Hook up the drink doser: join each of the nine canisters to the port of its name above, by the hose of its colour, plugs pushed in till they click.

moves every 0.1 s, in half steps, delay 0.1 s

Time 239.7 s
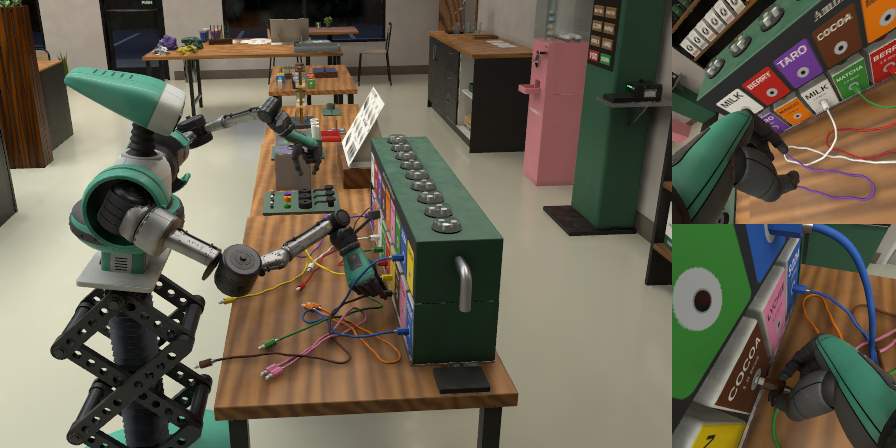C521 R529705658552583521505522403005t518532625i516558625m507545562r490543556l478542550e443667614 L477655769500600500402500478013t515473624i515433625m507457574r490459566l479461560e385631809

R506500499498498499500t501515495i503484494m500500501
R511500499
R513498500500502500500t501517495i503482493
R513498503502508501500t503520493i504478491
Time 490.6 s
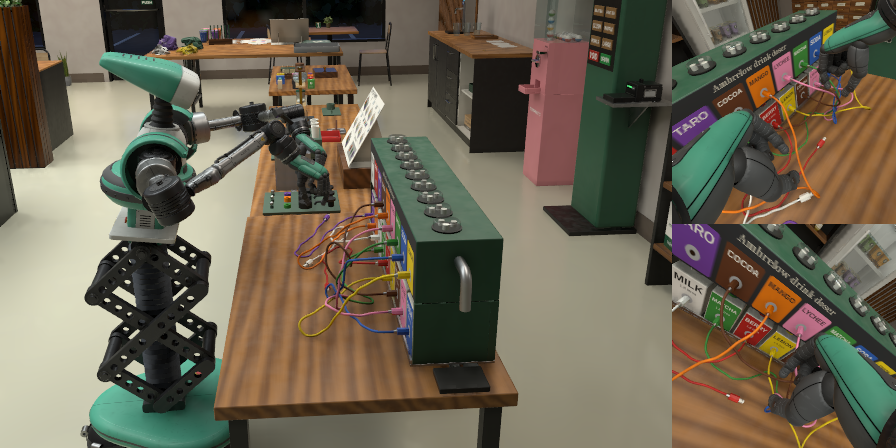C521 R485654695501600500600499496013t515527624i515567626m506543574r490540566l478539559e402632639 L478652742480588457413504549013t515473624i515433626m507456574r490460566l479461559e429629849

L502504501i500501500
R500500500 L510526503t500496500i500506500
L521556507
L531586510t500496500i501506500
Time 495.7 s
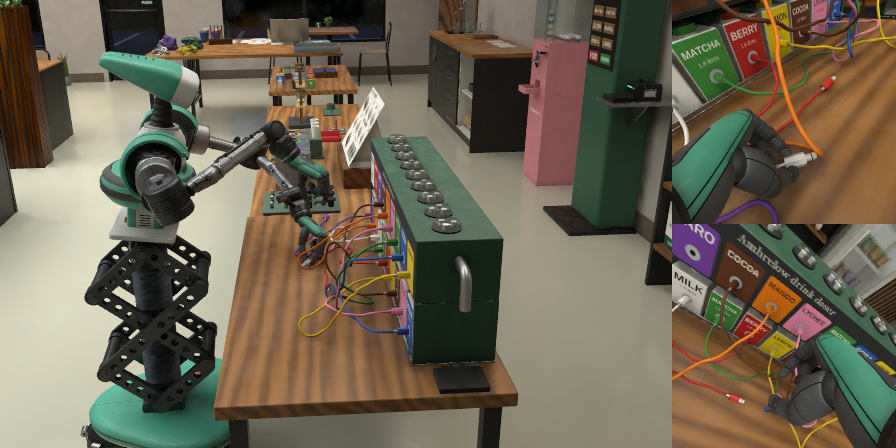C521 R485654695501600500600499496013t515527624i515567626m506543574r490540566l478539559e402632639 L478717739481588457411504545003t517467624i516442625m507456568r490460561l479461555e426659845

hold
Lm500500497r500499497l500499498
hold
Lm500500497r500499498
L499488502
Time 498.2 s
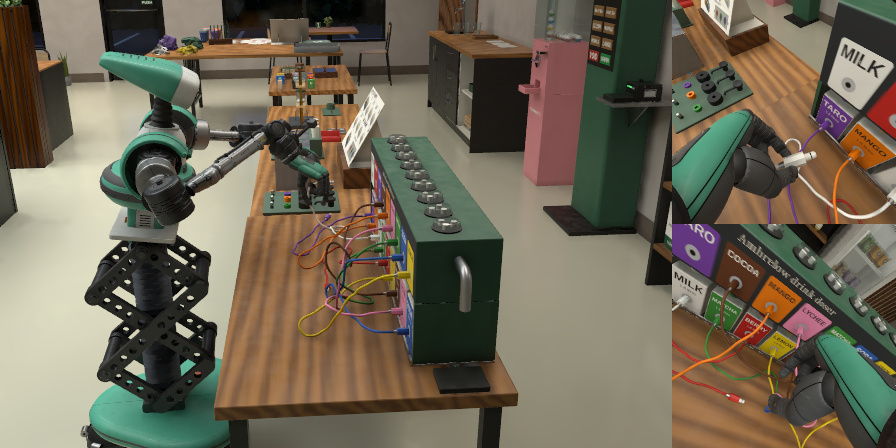C521 R485654695501600500600499496013t515527624i515567626m506543574r490540566l478539559e402632639 L492669797548585477486481403004t516467624i516442625m507455563r490457555l478458550e425647854

L593490557496460499500t501482494i503518493e522480467
L593494538497476500500t502478492i504521491e523478462
L583498519498490499500t502476490i504524489m500500501
L559498504t503473489i503527487
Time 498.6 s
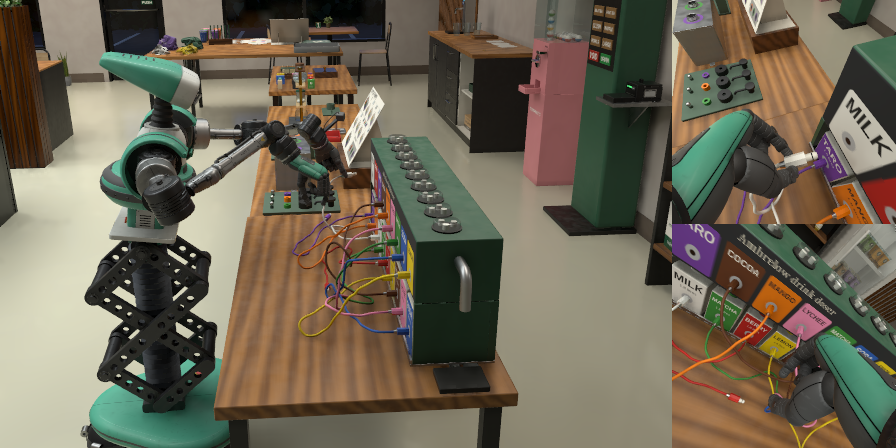C521 R485654695501600500600499496013t515527624i515567626m506543574r490540566l478539559e402632639 L512668806552584485506479402003t514466623i523442626m507455562r490457555l478458550e430643846

L530498499t505471487i496529484
Lt507472488
Lt506474489i504526487
Lt504482494i502518493m500500499
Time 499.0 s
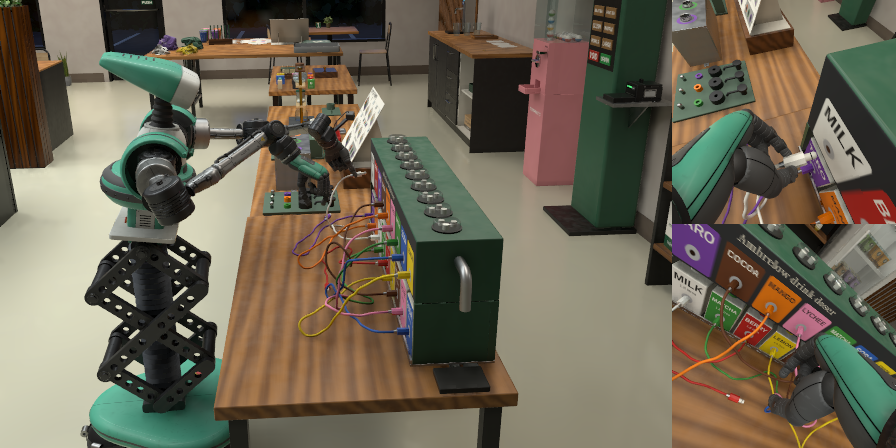C521 R485654695501600500600499496013t515527624i515567626m506543574r490540566l478539559e402632639 L514668806552584485506479402004t517467624i517442625m507455563r490457555l478458550e431642844

Lt502487496i501513495
hold
hold
L507504498m499500501
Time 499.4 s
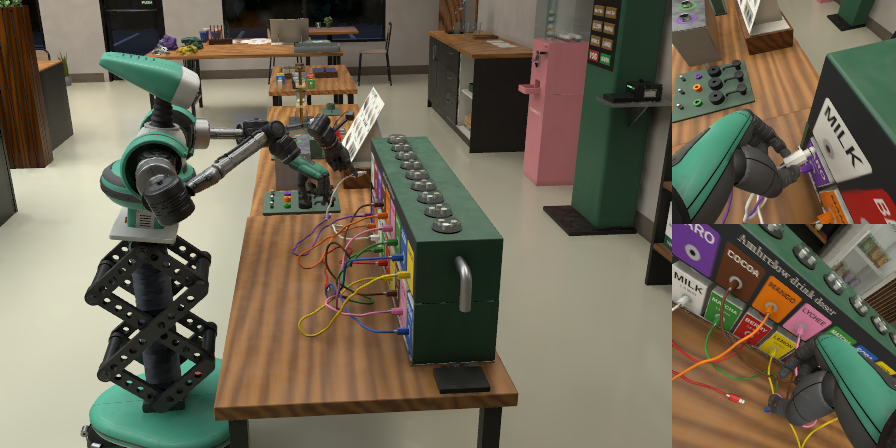C521 R485654695501600500600499496013t515527624i515567626m506543574r490540566l478539559e402632639 L514668806552584485506479402004t519468624i516441625m507455562r490457555l478458550e431642844

L515508497
L521510497
L520506498
L516500500t499486496
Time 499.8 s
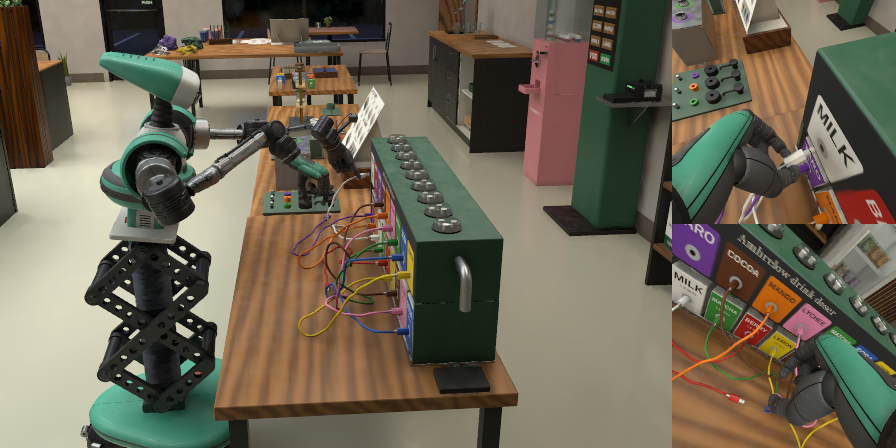C521 R485654695501600500600499496013t515527624i515567626m506543574r490540566l478539559e402632639 L517670806552584485506479402004t519468624i516441625m506455563r490457555l478458550e432642841

L513498500
L510498500
L509500502
hold
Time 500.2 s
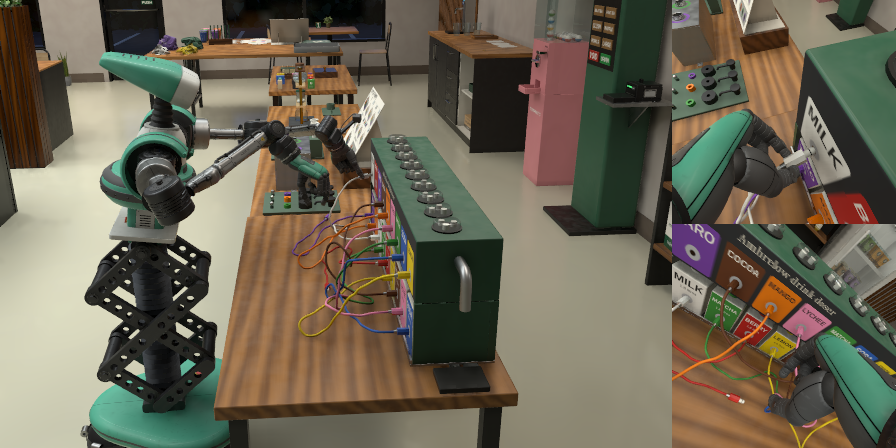C521 R485654695501600500600499496013t515527624i515567626m506543574r490540566l478539559e402632639 L520670806552584485506479402004t518468624i516441625m506455563r490457555l478458550e432642840

L503498500
hold
L500498500
hold
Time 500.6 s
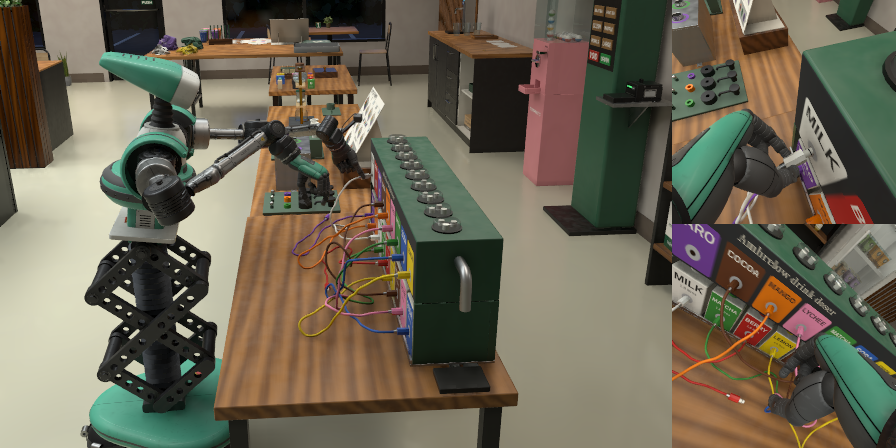C521 R485654695501600500600499496013t515527624i515567626m506543574r490540566l478539559e402632639 L520670806552584485506479402004t518467624i516441625m506455563r490457555l478458550e432642840

L500500500500502500500t499485495i503516494
L502498501501506498500
L500496503501508498500
L501492506501510498500t499483494i503518493
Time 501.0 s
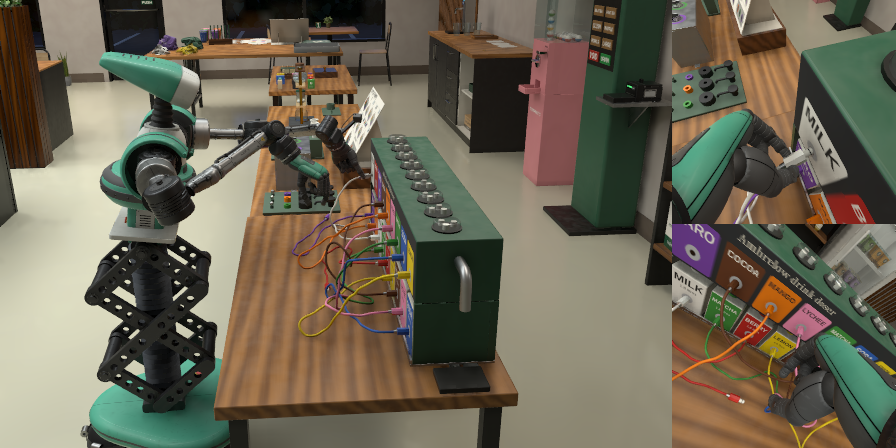C521 R485654695501600500600499496013t515527624i515567626m506543574r490540566l478539559e402632639 L520670806552584484503480402004t518467624i516441625m506455563r490457555l478458550e432642841

L503492505500510497500t499480492i503521491
L506492505t500476490i505525489
L509492502t501473489i506528487
L511492499500494500500t502471487i506531484
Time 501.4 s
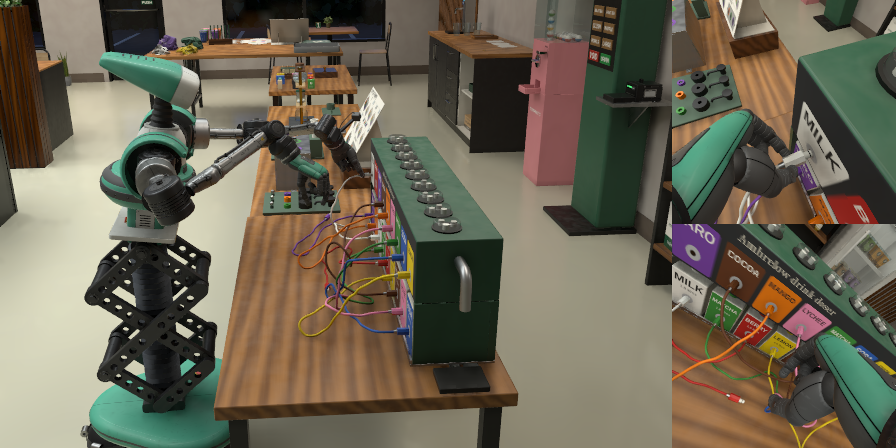C521 R485654695501600500600499496013t515527624i515567626m506543574r490540566l478539559e402632639 L521668807552583482498480402003t516466624i516441625m506455563r490457555l478458550e431642843

L513496497500490503500t503468485i507534482
L514498496500488503500
L515500494500492500500
L514500496i507534482
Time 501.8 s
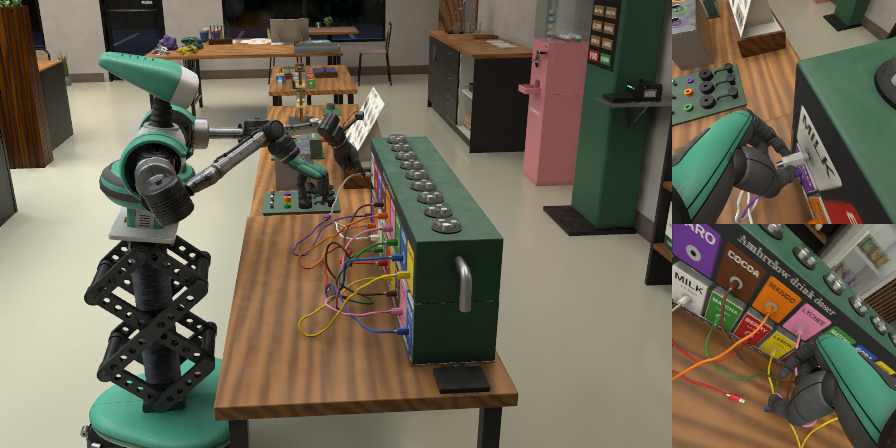C521 R485654695501600500600499496013t515527624i515567626m506543574r490540566l478539559e402632639 L522668807552584485505480402003t515466624i516441626m506455563r490457555l478458550e433640838

L510500498500498500500
hold
hold
hold
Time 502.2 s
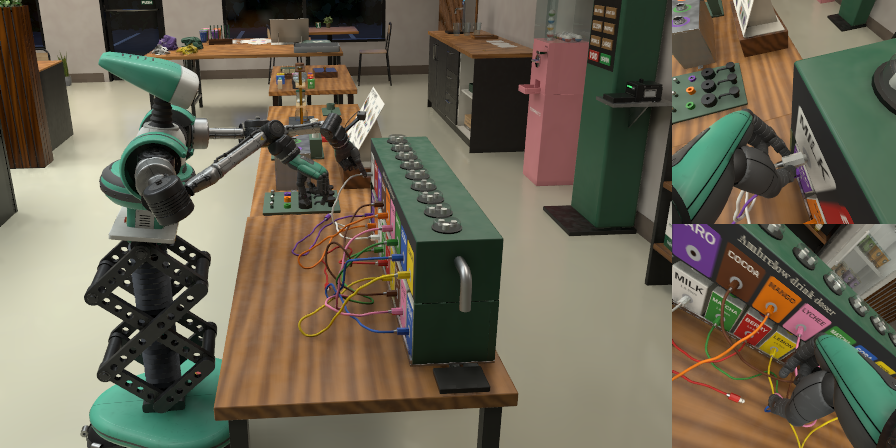C521 R485654695501600500600499496013t515527624i515567626m506543574r490540566l478539559e402632639 L522668807551585486507480402003t514465623i516441626m506455563r490457555l478458550e433640837

L503500500t504476490i505526488
L499500502500498500500t501492498i501510497
L498502499501494498500t500501500i500499500
L498502499501488496500
L497502497501486493500t500501500i500498500
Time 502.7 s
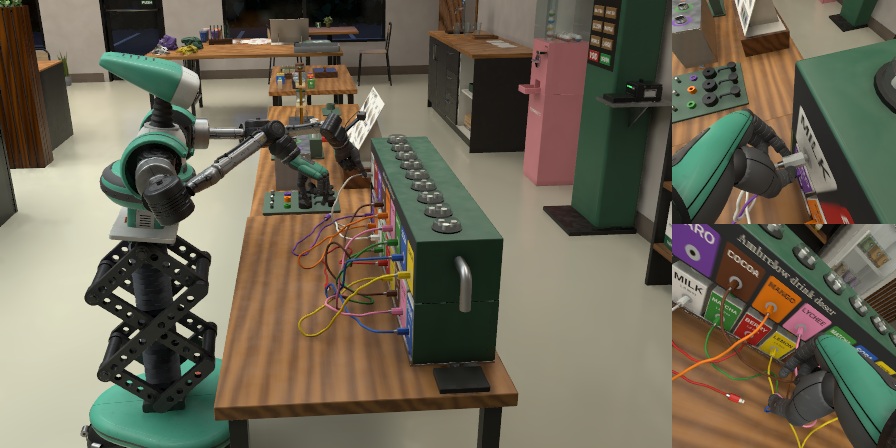C521 R485654695501600500600499496013t515527624i515567626m506543574r490540566l478539559e402632639 L522668807553584488510480403006t514468624i515439626m506455563r490457555l478458550e433641837

L491502498501484493500t500502500i500498500
L481504497t500503500i499497500e498502506
L473506498501496498500t500503499e494504516
L479504501t501501500m500501503r500502502l500501502
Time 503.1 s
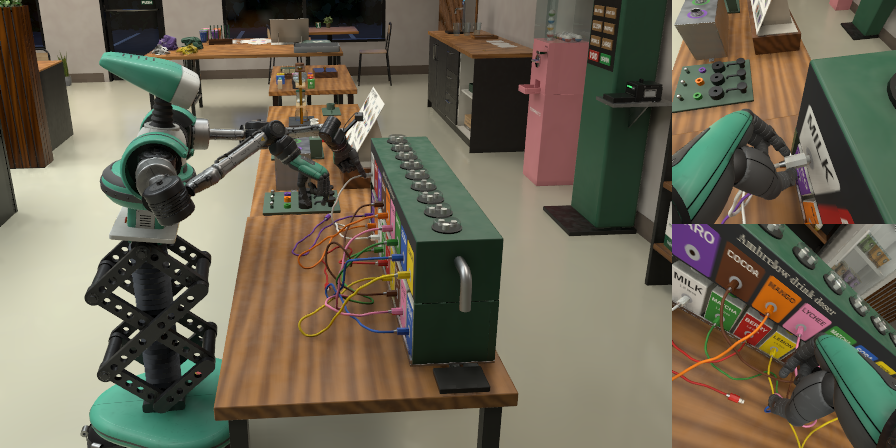C521 R485654695501600500600499496013t515527624i515567626m506543574r490540566l478539559e402632639 L520669807557582493516480403009t514470624i515436626m506455563r490457555l478458550e433641838

Lm500502504r500501504l500501503
Lt501500501m500501507r500502507l501502506
Lt501499501i501505500m500500509r500501509l501502508
Lt500496500i501508499
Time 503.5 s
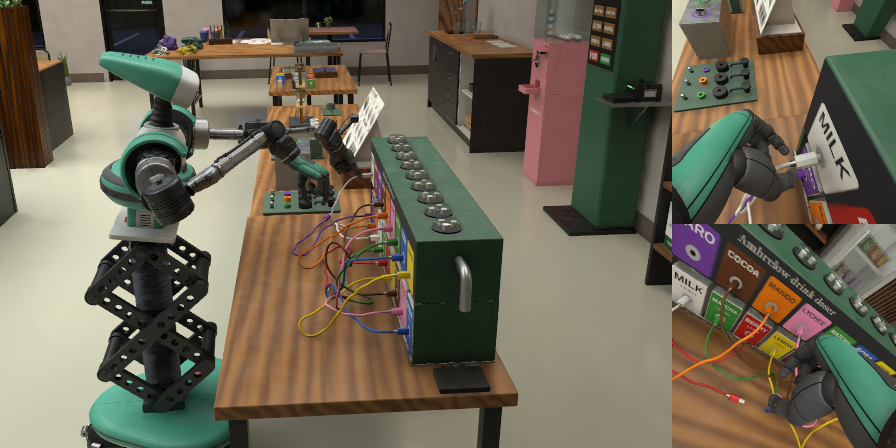C521 R485654695501600500600499496013t515527624i515567626m506543574r490540566l478539559e402632639 L518670807557582493517480403010t515471624i515435626m506457568r490459561l478460555e432642838

Lt500495500
Lt500495500i501507500
Lt500496500
Lt500496500i500505500
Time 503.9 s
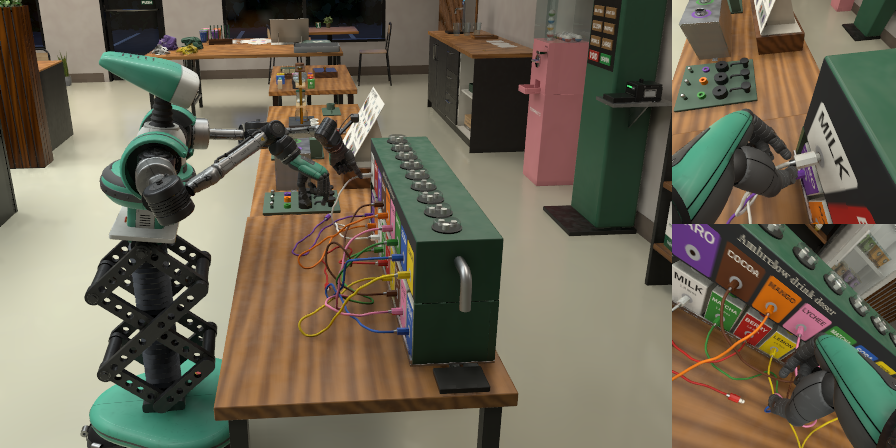C521 R485654695501600500600499496013t515527624i515567626m506543574r490540566l478539559e402632639 L518669807557582493516480403002t515466625i516443626m506456574r490460566l479461560e432642838

Lt500498499i500504499
Lt501487496i502513495m500500499r500500498l500500498
Lt502478492i504523490m500500497r500500497l501500497
Lt503473489i505527487
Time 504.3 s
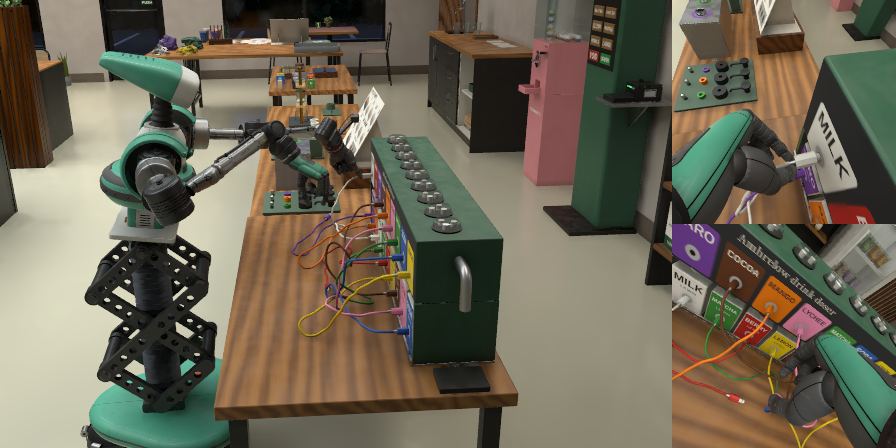C521 R485654695501600500600499496013t515527624i515567626m506543574r490540566l478539559e402632639 L518669807557582493516480403000t515464624i516446626m506456573r490460565l479461558e432642838

Li505526487m500500497r500500497l501499497
Lm500500497r500500497
Lm500500497l500500498
Li505526487m500500497r500500497l500500498
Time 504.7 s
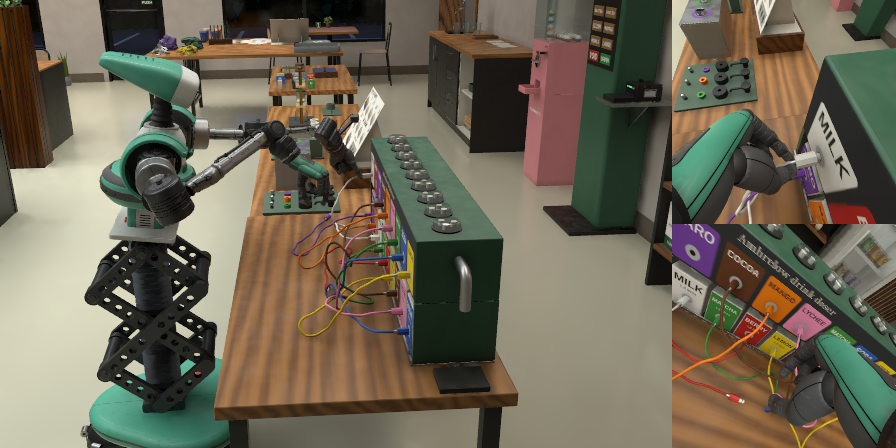C521 R485654695501600500600499496013t515527624i515567626m506543574r490540566l478539559e402632639 L518669807557582493516480403000t515464624i516447626m506456569r490460561l479460555e432642838

L502500501m500500497l500500498
L503500500t503474489m500500497r500499497l500499498
L506500499
L508498499m500500497r500499498l500499498
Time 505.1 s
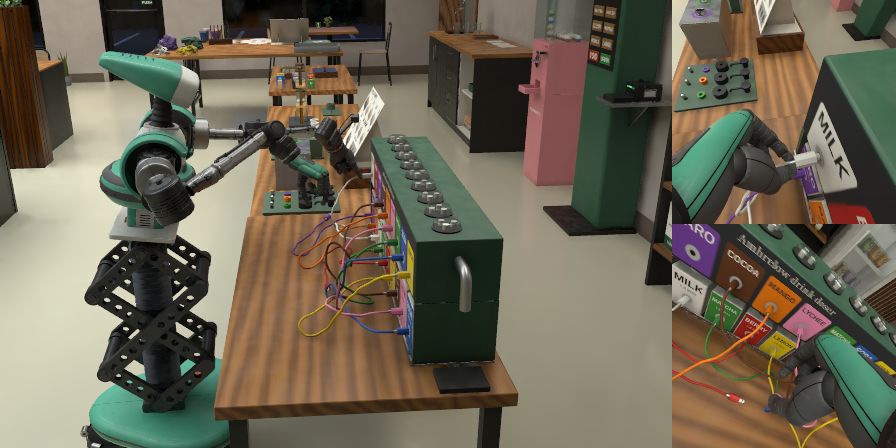C521 R485654695501600500600499496013t515527624i515567626m506543574r490540566l478539559e402632639 L518669806556582493517480403000t515464624i516446626m506456566r490459558l479460553e433642838

L511496499
L518494497
L524494494m500499499r499499499l500499499
L526496493
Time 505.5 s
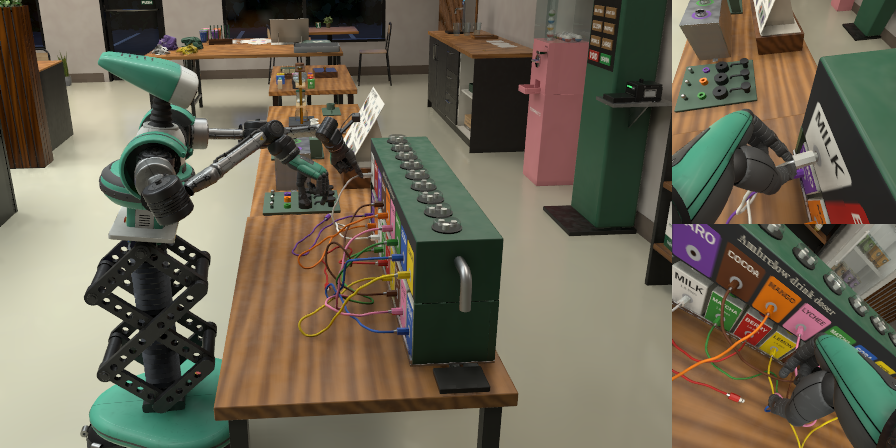C521 R484653695502600500600498496013t515527624i515567626m506543574r490540566l478539559e402632639 L519668806556583493517481403000t515463624i516446626m506456563r490459557l478459552e433641836

L529498493
L531502494
L531506494
L530506499
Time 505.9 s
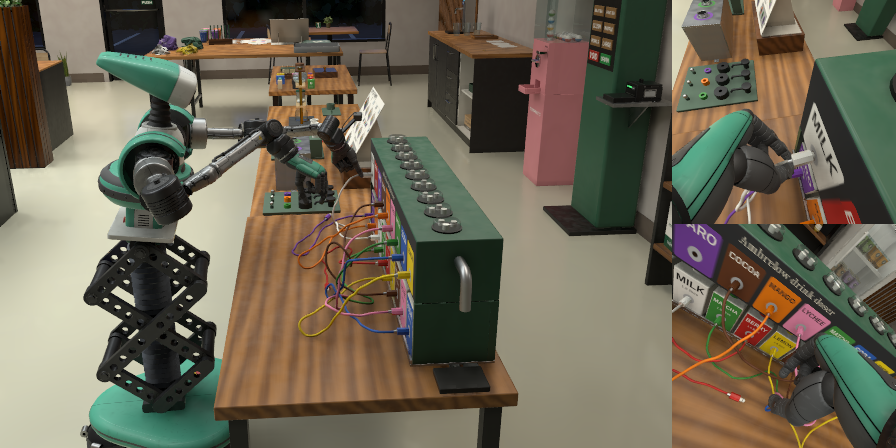C521 R484653695502600500600498496013t515527624i515567626m506543574r490540566l478539559e402632639 L520668805556583494518481403000t512461623i516444626m506455563r490458557l478458551e434640834

R511506499500500503500 L530506501
L529502503
L528500500
L522496492
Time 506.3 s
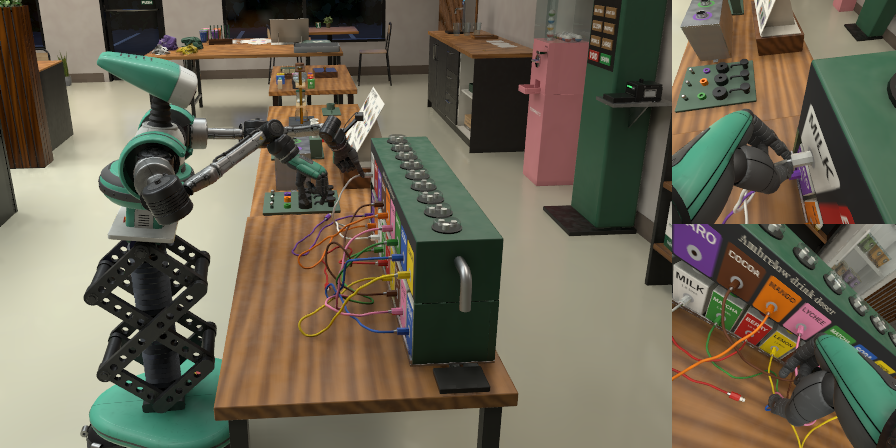C521 R484653695501600500600499496013t515527624i515567626m506543574r490540566l478539559e402632639 L521668806555583494518481403000t512460623i516443627m506455563r490458557l478458551e434640834

hold
L522498492
L522500492
L521502494
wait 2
L508500496501502498500t506479491r500499499
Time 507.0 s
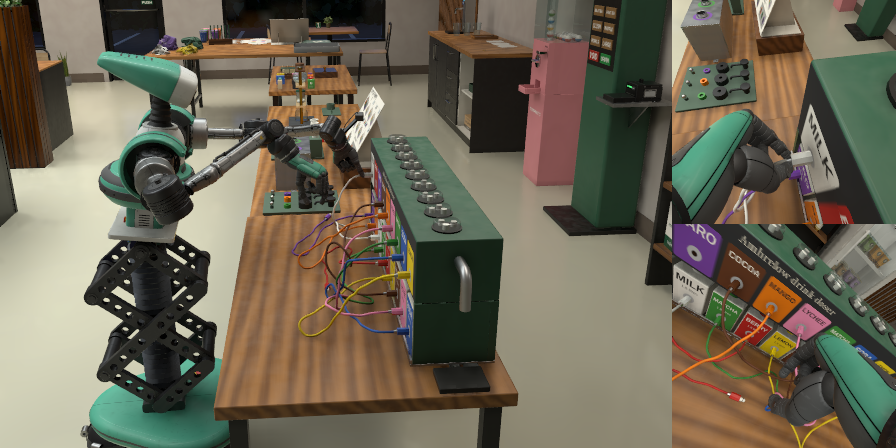C521 R484653695501600500600499496013t515527624i515567626m506543574r490540566l478539559e402632639 L521668806556583494518481404000t512459623i516443627m506455563r490458557l478458551e434640833

L497500500500500500500t505487495i504522491m500500502r500500501l500501501
L494500501500500500500t504502499i501504497m500500504r500501506l501502505
L496496499t503512501i499492499m500503508r500502505
L496486499t502513501i498489499m500502508r500502508l501502507
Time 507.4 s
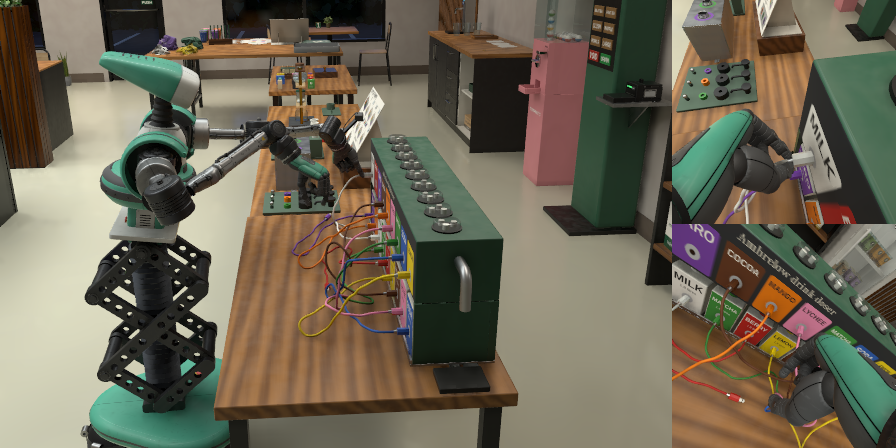C521 R486654695501600500600499496013t515527624i515567626m506543574r490540566l478539559e402632639 L520668806555583494518481403000t513462623i517443626m506455566r490459560l478460554e434641835

L493476502t501513501i498489499m500501506r500501505
L488468505t500505501i499494500
L483464504500502500500i500499500m500500502e497482516
L472462484503512500500
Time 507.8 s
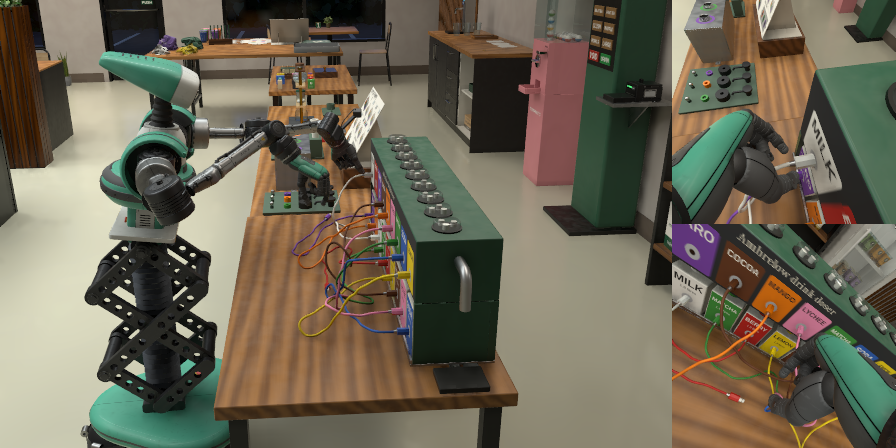C521 R485654695501600500600499496013t515527624i515567626m506543574r490540566l478539559e402632639 L519663807556583494518481403015t515474624i515432625m506457573r490460566l479461559e433638837

L458462460504524501500t500495500i500502500m500500501
L449468424507542501500t500493500i500505500
L449476395507552501500
L454492376508558499500t500495500i500505500e504496485
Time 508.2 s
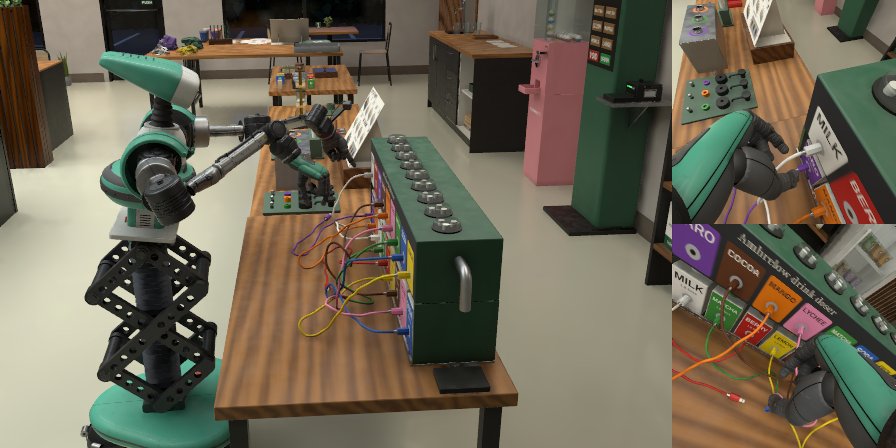C521 R485654695501600500600499496013t515527624i515567626m506543574r490540566l478539559e402632639 L510656796554583486497485401008t515469625i515435625m506457574r490460566l479461559e433637839

L459502367507558498500t500495500i500505500e507484479
L462516367507558498500t500495500i501505500e508480475
L466526368507558498500t500495500i501505500e508492468
L469534371508558496500t500495500i501505500e509506461
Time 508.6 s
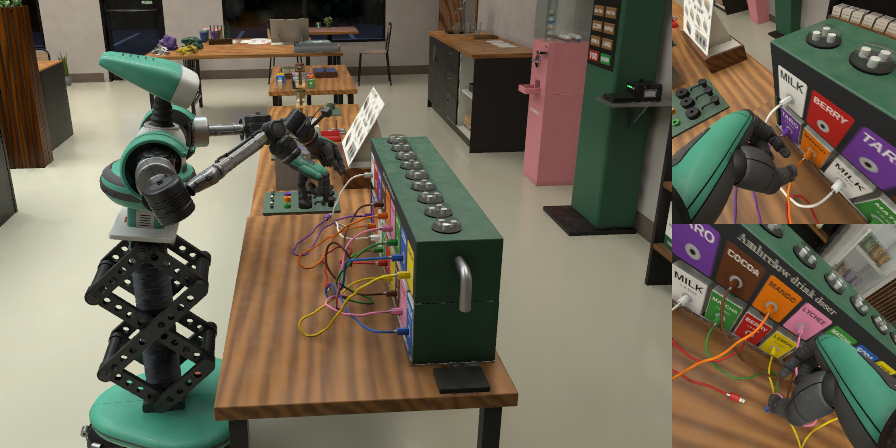C521 R485654695501600500600499496013t515527624i515567626m506543574r490540566l478539559e402632639 L501658769546584470459490409000t515463625i516441626m506457574r490460566l479461559e434635834

L471542369507556495500t500495500i500505500e507516457
L474552372504554495500t500495500i500505500e507520454
L477556374504552495500i501505500e504520454
L479564378502552494500t500493498i501506498
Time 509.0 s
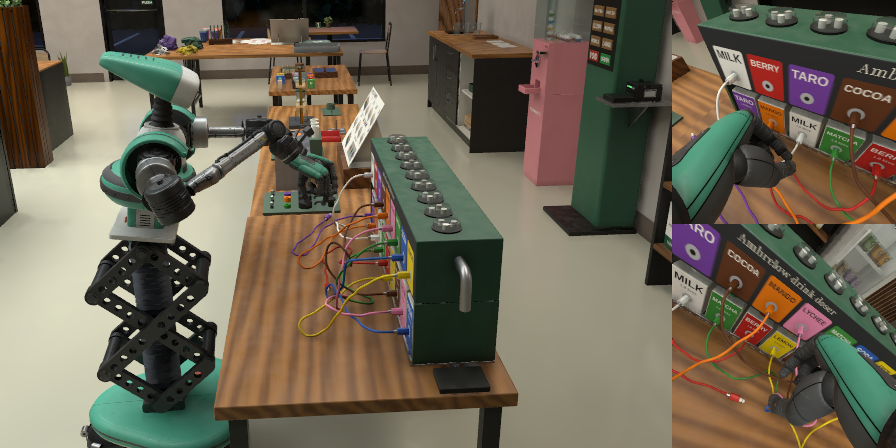C521 R485654695501600500600499496013t515527624i515567626m506543574r490540566l478539559e402632639 L495667743534584458427495431000t515459625i516445626m506457574r490460566l479461559e436638824

L482568381502552494500t502484494i503516494m500500497r500499498l500499498
L484578385502552494500t501491497i501508497r500500497l501500497
L485584389501550493500t500495498i500505498m500500497l501500497
L490590396499548492500i500505498m500500497r500500497l501500497
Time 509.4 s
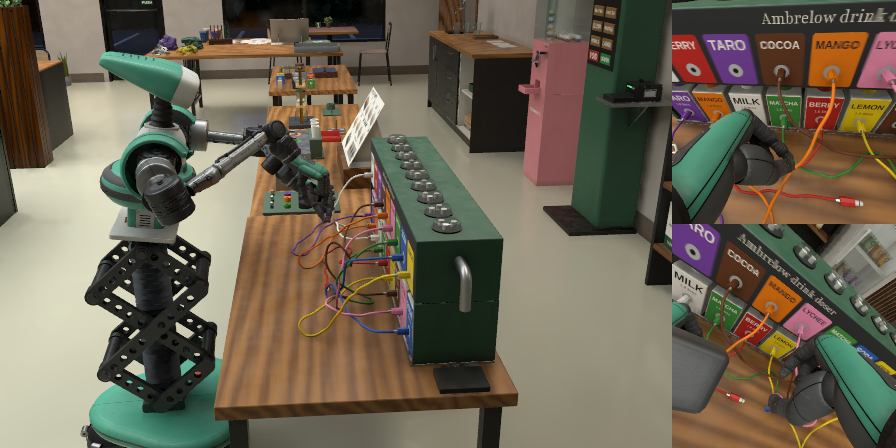C521 R485654695501600500600499496013t515527624i515567626m506543574r490540566l478539559e402632639 L491682718520585451408500462000t515457625i517447626m506457572r490460563l479461557e435645813

L493592406499546492500i501505498m500500497
L498586428501540493500t501496498i501504499m500500497r500499498l500499499
L502574450499530494500l500499499
L505546475500516497500
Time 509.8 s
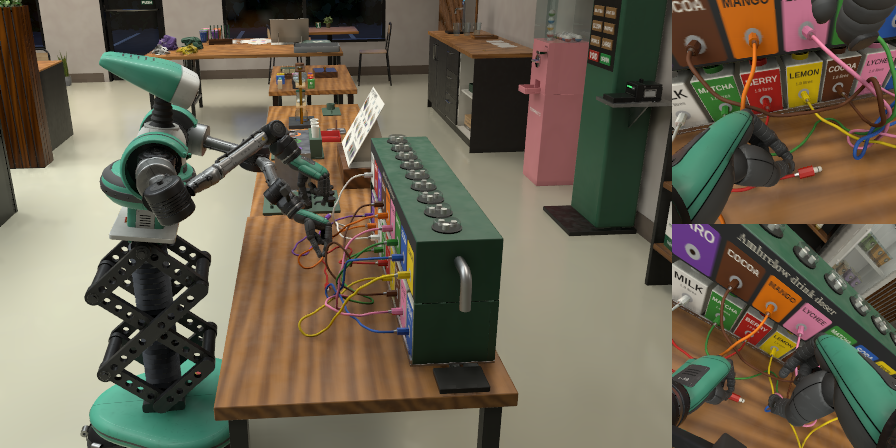C521 R485654695501600500600499496013t515527624i515567626m506543574r490540566l478539559e402632639 L488699701508584447400505491000t515457624i517446626m506457568r490459561l479460555e432653804

L504518493498506499500
hold
hold
hold
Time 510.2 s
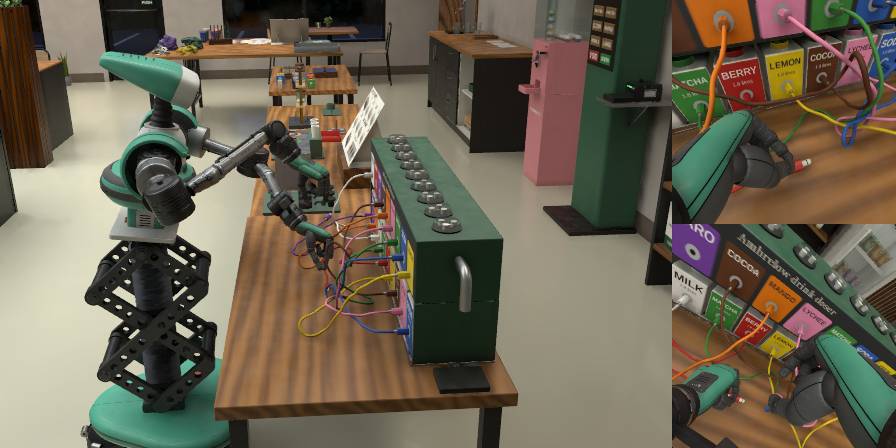C521 R485654695501600500600499496013t515527624i515567626m506543574r490540566l478539559e402632639 L488703698506584446400505497000t515458624i517447626m506457568r490459561l479460555e431655803

hold
Lt500496499
Lt500501499i500499499m500500502r500500501l500500501
L500500500t500510500i499491500m500500504r500501503l500500503
Lt500516500i498486500m500500506r500501505
Lm500500502l500500503
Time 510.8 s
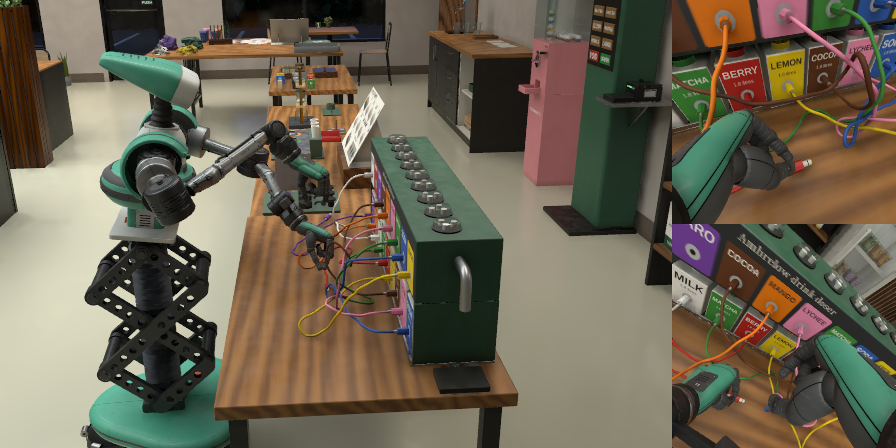C521 R485654695501600500600499496013t515527624i515567626m506543574r490540566l478539559e402632639 L489703698507584446400505496000t515462624i516443625m506457571r490460562l478460556e431655803

Li499492500m500500502
Lt500503500m500500501
hold
Ll501501501
